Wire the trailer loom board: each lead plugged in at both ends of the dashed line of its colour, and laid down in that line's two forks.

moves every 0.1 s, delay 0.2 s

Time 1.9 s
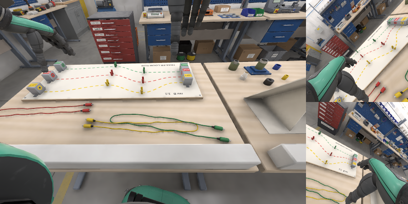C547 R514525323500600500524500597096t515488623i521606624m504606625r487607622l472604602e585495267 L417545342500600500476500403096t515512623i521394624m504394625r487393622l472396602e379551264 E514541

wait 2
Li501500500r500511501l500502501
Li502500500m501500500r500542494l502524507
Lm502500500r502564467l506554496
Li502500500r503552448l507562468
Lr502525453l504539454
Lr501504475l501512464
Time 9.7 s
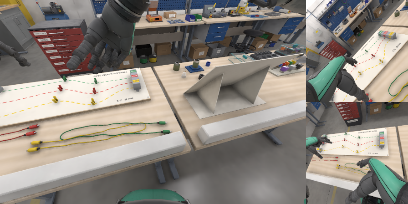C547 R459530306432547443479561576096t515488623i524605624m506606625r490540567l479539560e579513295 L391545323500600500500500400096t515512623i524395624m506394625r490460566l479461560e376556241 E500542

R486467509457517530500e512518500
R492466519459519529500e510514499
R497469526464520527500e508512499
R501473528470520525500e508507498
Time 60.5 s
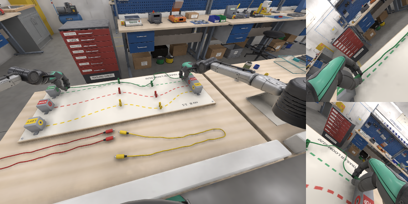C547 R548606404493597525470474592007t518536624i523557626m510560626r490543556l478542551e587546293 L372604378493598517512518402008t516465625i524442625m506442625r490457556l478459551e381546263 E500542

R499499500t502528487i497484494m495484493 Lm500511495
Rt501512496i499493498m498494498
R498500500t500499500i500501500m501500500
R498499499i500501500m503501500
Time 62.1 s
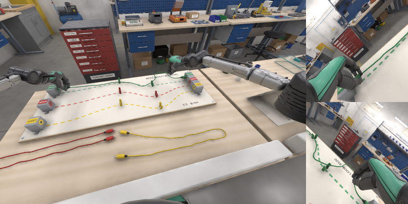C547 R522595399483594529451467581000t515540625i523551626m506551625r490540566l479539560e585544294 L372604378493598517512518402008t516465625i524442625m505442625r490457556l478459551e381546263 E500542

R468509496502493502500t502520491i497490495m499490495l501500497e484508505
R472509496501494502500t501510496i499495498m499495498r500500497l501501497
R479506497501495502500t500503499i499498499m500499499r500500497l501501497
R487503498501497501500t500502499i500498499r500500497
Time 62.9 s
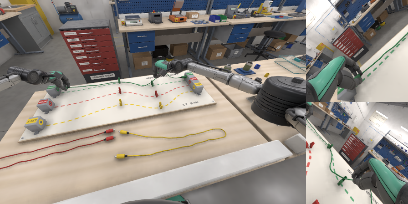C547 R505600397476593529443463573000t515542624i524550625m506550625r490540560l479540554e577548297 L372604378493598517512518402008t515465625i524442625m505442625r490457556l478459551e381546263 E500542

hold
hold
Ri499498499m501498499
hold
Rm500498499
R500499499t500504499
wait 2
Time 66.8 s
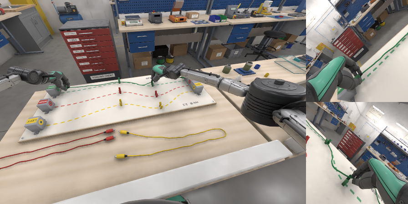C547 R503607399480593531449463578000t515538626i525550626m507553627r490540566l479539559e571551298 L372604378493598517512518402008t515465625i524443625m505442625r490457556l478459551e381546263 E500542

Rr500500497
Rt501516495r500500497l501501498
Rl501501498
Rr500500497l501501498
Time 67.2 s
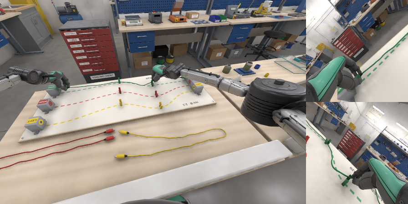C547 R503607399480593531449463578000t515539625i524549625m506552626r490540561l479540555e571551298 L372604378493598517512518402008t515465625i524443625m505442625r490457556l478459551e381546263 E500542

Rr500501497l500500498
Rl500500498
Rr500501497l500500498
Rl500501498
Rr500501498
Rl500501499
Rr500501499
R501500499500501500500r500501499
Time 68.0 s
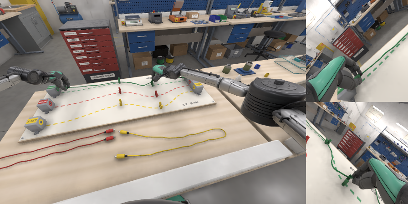C547 R503607399480593531449463578000t515539625i524549625m506552626r490541557l478542552e571551298 L372604378493598517512518402008t515465625i524443625m505442625r490457556l478459551e381546263 E500542

R501500499500503500500e502497500
R503501497499505500500r500501499e504499499
R504502495499508500500
R505503493498511499500
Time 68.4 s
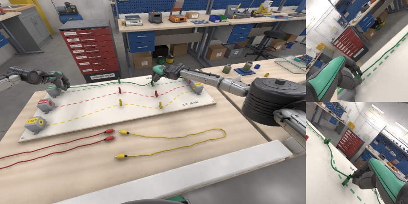C547 R503608398481593532452463580000t515539625i524549625m506552626r490542556l478542551e572550298 L372604378493598517512518402008t515465625i524443625m505442625r490457556l478459551e381546263 E500542

R504503492498514499500
R503502492499514500500
R503503492499513500500
R502504493499511499500
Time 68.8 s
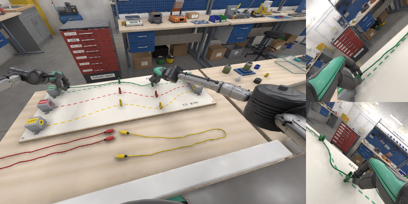C547 R505609395488594533469465588000t515539625i524550626m506552626r490543556l478542551e574555296 L372604378493598517512518402008t515465625i524443625m505442625r490457556l478459551e381546263 E500542

R501505494500508499500
R500504496500504500500
R501503498
R501502499
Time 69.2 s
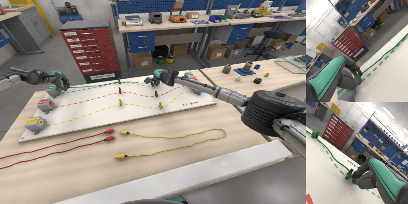C547 R506611393492594534477465591000t515539625i524550626m506552626r490543556l478542551e574558295 L372604378493598517512518402008t515465625i524443625m505442625r490457556l478459551e381546263 E500542

hold
hold
R500502500
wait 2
R500501500t501514495i498493497
R500499500t501508497i499498499m500498498r500499502l501499501
Rt500498499i500507501m500506499r500498506l501498505
R500498500t500490499i500514501m500512499r500497507l500499505
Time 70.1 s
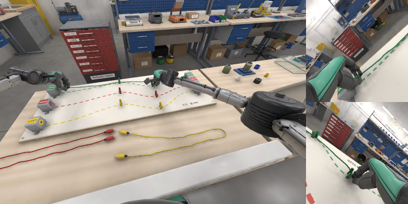C547 R506611393492594533477466591000t515540625i524550626m506552626r490543556l478542551e574558295 L372604378493598517512518402008t515465625i524443625m505442625r490457556l478459551e381546263 E500542

R500493498t500488500i500514500m500512500r500499507l500499504
R500487497i499512498m500510500e505492502
R500480496t500496500i500504499m500503500r500501503l500500502e507488502
R499476495500501500500r500500502l500500502
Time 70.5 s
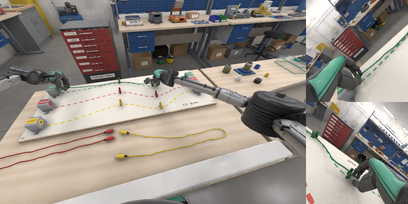C547 R506609393492594533477466591018t515531624i524563626m506563625r490540563l478540556e575557295 L372604378493598517512518402008t515465625i524443625m505442625r490457556l478459551e381546263 E500542

R492479495500504500500i500498501
R483488496500506500500
R474494497500508500500i500499500l501499501 Lt498479492m500513493
R472498498500510500500
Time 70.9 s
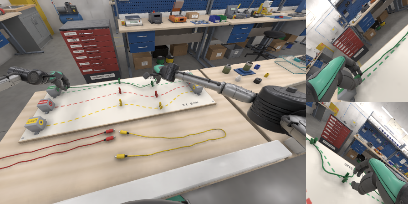C547 R504601391493594534481466592021t515529624i524565626m506565625r490540566l478540558e574554296 L372604378493598517512518402008t515465625i524443625m505442625r490457556l478459551e381546263 E500542

R475500498500509500500
R483500498500506499500
R492500499500503499500
R497500500
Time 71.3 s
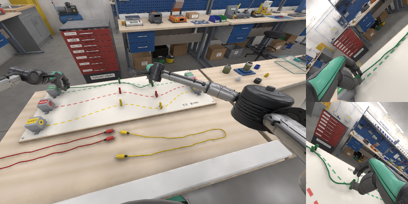C547 R494600390497594534492466594021t515529624i524564625m506565625r490540566l479539559e564555298 L372604378493598517512518402008t514465625i524443625m506442625r490457556l478459551e381546263 E500542

hold
hold
hold
R503500501500497500500t500499500i500501500
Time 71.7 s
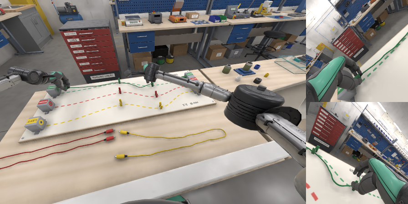C547 R492600390498594534493466594021t515529624i524564625m506565625r490540566l479539559e562555298 L372604378493598517512518402008t514465625i524443625m506442625r490457556l478459551e381546263 E500542

R507500502500493501500
R512499504500488501500e520494499 Lt500479492
R515499505500484500500
R517500506500482500500
R517501506500482500500
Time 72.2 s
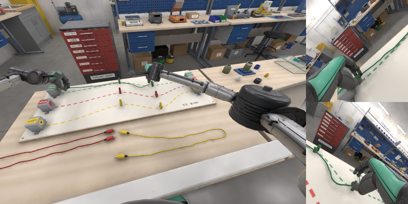C547 R495601391494594534482466592022t515528624i524565625m506565625r490540566l479539559e569553298 L372604378493598517512518402008t514465625i524443625m506442625r490457556l478459551e381546263 E500542

R517502506500482500500
R516502506500483501500
R513502505500486501500
R509501503500490500500
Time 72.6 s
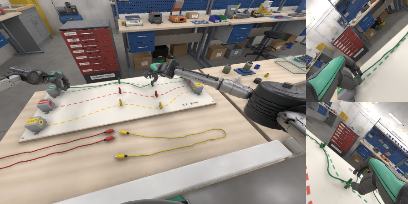C547 R502602394484594530457466584022t515528624i524565625m506565625r490540566l479539559e576550297 L372604378493598517512518402008t514466625i524443625m506442625r490457556l478459551e381546263 E500542

R505500502500495500500
R502500501500498500500
R501500499
hold
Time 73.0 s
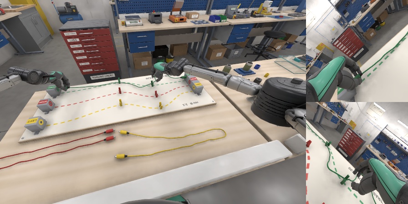C547 R505602395482594529450466579022t515528624i524565625m506565625r490540566l479539559e577549297 L372604378493598517512518402008t514466625i524443625m506442625r490457556l478459551e381546263 E500542

hold
hold
Rt500505500i500495500m500496500
hold
Ri500495500m500496500
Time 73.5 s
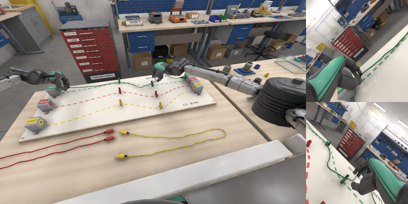C547 R505602395481594528449466579022t515528624i524565625m506565625r490540566l479539559e577549297 L372604378493598517512518402008t514466625i524443625m506442625r490457556l478459551e381546263 E500542

R500500500t500504500i500494500m500496500
Rt500504500i500495500m500496500
Rt500504500i500494500m500496500
Rt500504500i500494500m500496500
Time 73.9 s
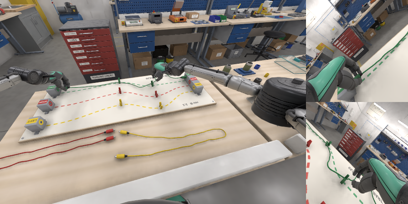C547 R505602395482594528449466579010t515534624i524558626m506560625r490540566l479539559e577549297 L372604378493598517512518402008t514466625i524443625m506442625r490457556l478459551e381546263 E500542

Rt500504500i500495500m500496500
Rt500504500m500495500
Rt500504500m500495500
Rt500502500i500499499m501500500 Lt501479492
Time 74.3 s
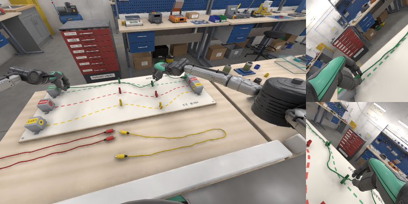C547 R505602395482594528449466579000t515539624i524551626m506554625r490540566l479539559e577549297 L372604378493598517512518402008t514466625i524443625m506442625r490457556l478459551e381546263 E500542

Rt500505499i499497499m500498499r500500499
R499501501499502500500t501509497i498495498m499496498r500500497l500500498
R499503502498504499500t501511496i498494498m499495498
R498505503497506498500t500503499i499498499m500499500r500500497l501500497
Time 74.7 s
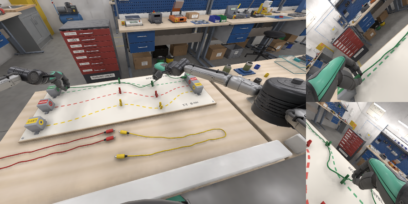C547 R505602395482594528449466579000t515541624i524551625m507552625r490540566l479539559e577549297 L372604378493598517512518402008t515466625i524443625m506442625r490457556l478459551e381546263 E500542

R499506504496506497500r500500497l501500497
R498507503496505498500
R499508503497504499500r499501498l500501499
R499510501498502499500m500499499
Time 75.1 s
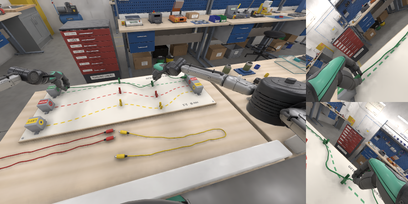C547 R505604396486596525455471584000t515542624i523551625m506551625r491540562l479539556e572549298 L372604378493598517512518402008t515466625i524443625m506442624r490457556l478459551e381546263 E500542

R500510501498502499500
R500510499499502499500
R500509498499503499500t501505498i499495498m500498499e497500501
R500507497499503499500t501509497i499493498m499496498r500501499l500500499
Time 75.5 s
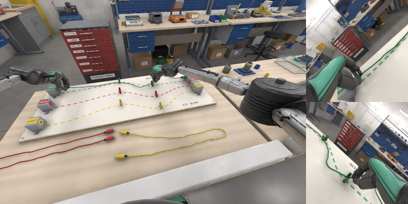C547 R504608397488597522458475587000t515542624i523551625m506551625r490541561l479540555e569551298 L372604378493598517512518402008t515466625i524443625m506442624r490457556l478459551e381546263 E500542

R500503496499504500500t501510496i499492498r500501498l500501498
R501501495500504500500r500501497
R501500496500503500500l500501498
R500499498500502500500r500501498l500501498
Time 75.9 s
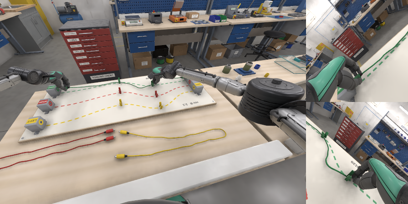C547 R505611395490597522462476589000t515543624i524549625m506551624r490541559l478541554e570551298 L372604378493598517512518402008t515466625i524443625m506442624r490457556l478459551e381546263 E500542

R500500499i498495498m500496498r500501498
R500500499
Rr500501499l500500499
Rt502507498i499499499m500498499r500501498l500500499
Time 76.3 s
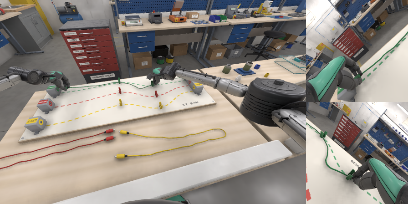C547 R505611395491597522464476590000t514542624i524547625m506550624r490542557l478542552e571551298 L372604378493598517512518402008t515466625i524443625m506442624r490457556l478459551e381546263 E500542

Rt501503499i499501500m501500500r500501500l501500500
Rr500499502l501499502
Rt501503499i500501500r500499503l501499503
Rm500499500r500499503
Ri501502500r500499502l500499502 L499499499
L496499497500500499500
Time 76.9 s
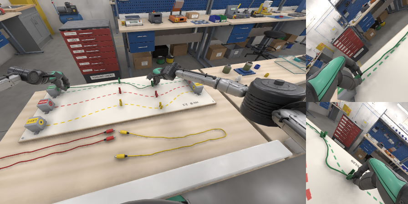C547 R505611395491597522464476590000t514541624i523547625m507551624r490542558l479541553e571551298 L372604378493598517512518402008t515466625i524443625m506442624r490457556l478459551e381546263 E500542

Rr500500501 L493499497500500498500
L492499497
L492499498
L491500498
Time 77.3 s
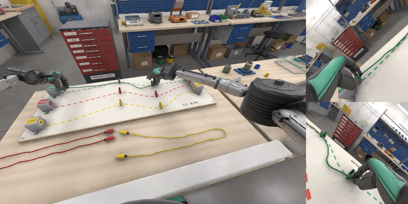C547 R505611395491597522464476590000t514541624i524548625m507551625r490542560l478540554e571551298 L370604377495598517512518402008t515466625i524443625m506442624r490457556l478459551e380546262 E500542

L493500498
Rt500503498
hold
hold
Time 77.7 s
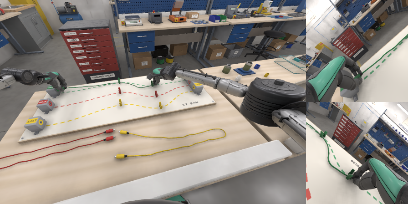C547 R505611395491597522464476590000t514541624i524548625m507551625r490542560l478540554e570551298 L368604376495598517512518402008t516466625i524443625m506442624r490457556l478459551e380546262 E500542

hold
Rt500504499 L492500496t500471488i497513495m499517491
L487501493t501469487
L483502490t501469486i497514494m499518490
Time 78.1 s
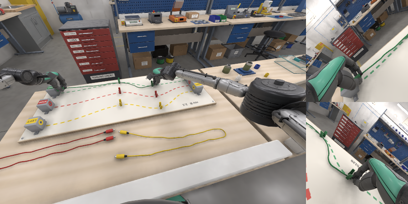C547 R505611395491597522464476590000t514540623i523547625m507550625r490542560l478540554e570551298 L367604376495598517511518402008t516465625i524442625m505442624r490457556l478459551e380546261 E500542

L480503489t500470487
L479503487
L480504487t502467484i495517493m495517493
L480504489
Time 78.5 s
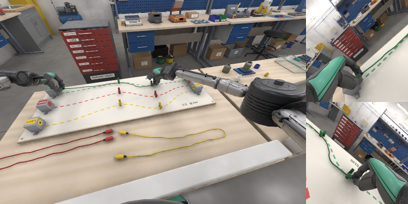C547 R505611394490597522464476590000t514540624i523547625m507550625r490542560l478540554e570551298 L365604374496598518511519402008t518463624i526441626m511440625r490457556l478459551e379545259 E500542

L482504493
L492502499
L501500505
L502500505
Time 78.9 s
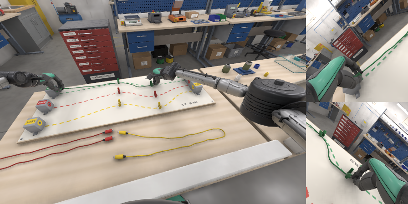C547 R504611395490597522464476590000t514540624i523547625m507550625r490542560l478540554e570551298 L365604375495598518510518402008t518461624i524439626m508438626r490457556l478459551e379546260 E500542

hold
Rt501506498i500499499
Rt502510497i500497499m499497498
Rt502512496i499496498m499496498r500500498l500501498
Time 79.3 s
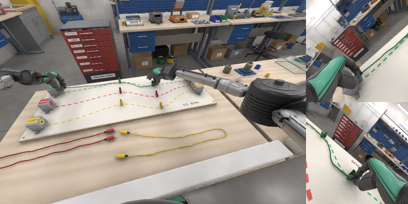C547 R505611395491597522464476590000t514540624i523547624m507550625r490542560l478540554e570551298 L367604376495598517511518402008t517462624i523440626m507439626r490457556l478459551e380546262 E500542

Rt502511497i499497499m499497498 Lt502478491i499512496m499511495
R501499500t502503499i500503501m500503500r500500501l501500501 L499500500t500495498i500503499m500503499
R502499500t501491501i501515502m501512501r500499505l500500503 L500500500t500501500i500499500m500499500
R503499501t500485501i502520502m501516501r500499504l501499505 L501500500t500501500i499498500m500498500
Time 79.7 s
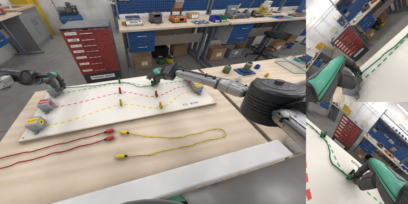C547 R505611395491597522464476590000t514542624i524547625m506551624r490542559l478541553e571551298 L366604376495598517512518402009t517463624i524440626m507440626r490457556l478459551e380546262 E500542

R503498500i501517501l500500503 L501499500t500501500i499498500m500498500
R502493499t500492500i500514498r500500502 L500494499t500501500i499497500m500497500
R502485497i498504499l500500502 L500485498t499507500i500493500m500494500r500501502l500501501
R502472495i499500499r500500502 L500472496t499508499i500495499m500495499r500502505l501503503
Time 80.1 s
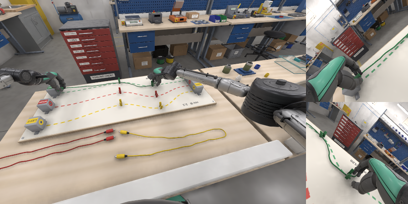C547 R506609394491597522464476590024t514528624i525568625m507566625r490541564l478540558e572550298 L367602375495598517512518402015t517466625i523437626m507436626r490457556l478459551e380546261 E500542

R503462493r500500502 L502460495500501500500t499506499i501498499m499498499r500501504l501502505
R507454490500501500500i500498500l500499501e519477498 L506453492499503500500t499503500r500502506
R514454486499502499500e524476495 L512455486498508500500r500501505
R526462479498504499500e533479489 L522465477497515500500l500499503
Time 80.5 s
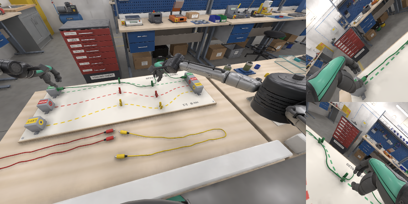C547 R507596392491597523465476590024t515528624i524567625m507567625r490541566l478540559e578544297 L368589374495598517510517402025t516473624i524433625m506433625r490458561l479461555e378541258 E500542

R538474472497506499500 L532479468495522500500r500500502l500500503
R548484466496507499500 L541489461493528500500r500500502l500500502
R553490462496508499500 L546496457492531500500l500500502
R555493461496509499500 L549499455491533501500
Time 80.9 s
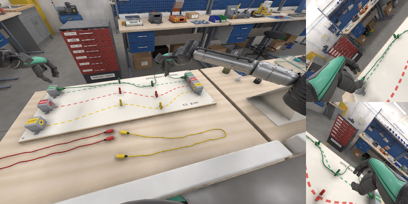C547 R521584382494598521471478593024t515528624i524566625m507567625r490541566l478539560e594538291 L379579362498599512483511402025t515473625i524433625m506433625r490459565l478461558e374537249 E500542

R555493461496509499500e543492462 L549502455491533502500
R555493461495508499500e540491458 L549505455492532502500
R556494461495508499500e537493454 L548509455493530503500
R556493461495509499500 L549512455494529503500
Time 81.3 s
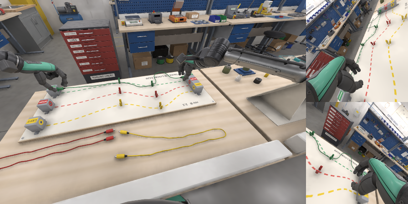C547 R543580366497599517483483597024t515528624i524566625m507567625r490541566l478539560e611535275 L399579344498600501442500419025t515473625i524433625m506433625r490459566l478460560e373536242 E500542

R555494461495509500500 L549517454494528504500
R552493464496508500500 L549518454495528504500
R546494468496507500500 L547520457495526504500
R535496476497505499500 L541524461496523504500
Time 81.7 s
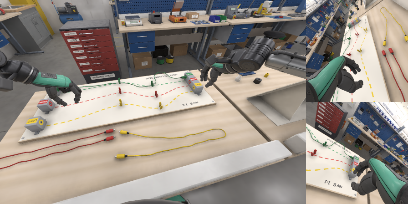C547 R565578350499599512495488599024t515528624i524566625m507567625r490541566l478539560e623534256 L418585326490599497415490448025t515473625i524433625m506433625r490459566l478460560e372535239 E500542

R522498485498504500500 L534527468497518503500
R511499493 L524530477498513502500
L516528485499508501500
R500500500499500499500 L510522491499505501500
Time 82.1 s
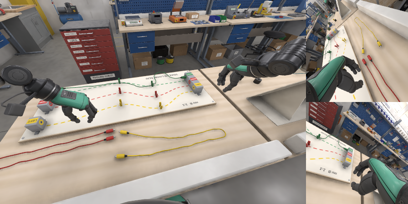C547 R575576343499600510501490600024t515528624i524566625m507567625r490541566l478539560e626533245 L432596313484599496405484472025t515473625i524433625m506433625r490459566l478460560e372537241 E500542

L506513495
L503506498500501500500
L501503499
hold
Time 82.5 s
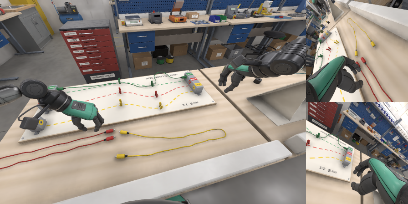C547 R576576343500600509501491600024t515528624i524566625m507567625r490541566l478539560e626533245 L435602310483598496404482477025t515473625i524433625m506433625r490459566l478460560e373538242 E500542

hold
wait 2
L500506500
L500513501
L500520502
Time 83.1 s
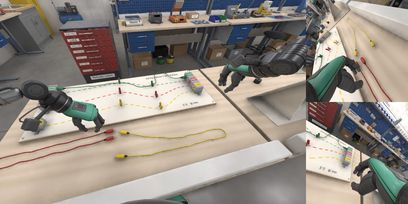C547 R576576343500600509501491600024t515528624i524566625m507567625r490541566l478539560e626533245 L435603310483598496404482477025t515473625i524433625m506433625r490459566l478460560e373539242 E500542

L500522502
L501519501
L501513498
L503506489
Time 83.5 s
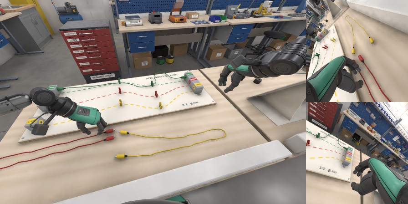C547 R576576343500600509501491600024t515528624i524566625m507567625r490541566l478539560e626533245 L435612311483598496404482477025t515473625i524433625m506433625r490459566l478460560e373541244 E500542

L505502479
L506500473
L506500474
L504500483
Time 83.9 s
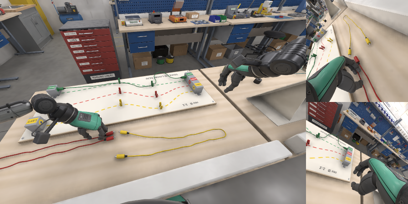C547 R576576343500600509501491600024t515528624i524566625m507567625r490541566l478539560e626533245 L437613304483598496404482477025t515473625i524434625m506433625r490459566l478460560e372539240 E500542

L501500494i500499501
L498500508
L496500517
L495501521
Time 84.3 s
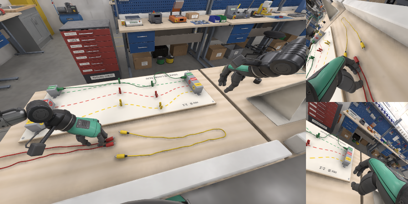C547 R576576343500600509501491600024t515528624i524566625m507567625r490541566l478539560e626533246 L438613301483598496404482477025t515473625i524434625m506433625r490459566l478460560e372538238 E500542

L495500521
L496499514500500500500
L498496506
L500487501
